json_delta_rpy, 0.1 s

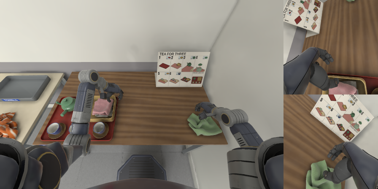R 395 -363 146, 0 0 -100, 100 0 0, 39, tips 15 20 124, 24 74 125, 6 73 125, -10 41 66, -22 39 59. L 481 173 187, -9 17 -98, -50 84 20, 50, tips 15 -15 124, 24 -79 125, 6 -79 125, -10 -40 66, -21 -39 60. Base. Head 0 54. Camera 105 -1 766, 58 0 -81, 0 -100 0

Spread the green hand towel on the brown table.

{"right": {"position": {"x": 3.2, "y": -2.1, "z": -7.0}, "grip": 0.39}}
